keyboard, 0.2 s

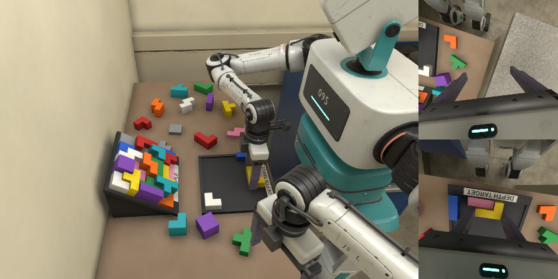R 139 751 656, 0 100 0, 8 0 -100, 70. L 146 640 308, 0 100 0, 50 0 -87, 128. Base. Camera 778, 1 67 74, 100 -1 0

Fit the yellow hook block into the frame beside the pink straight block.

R> f3 x10
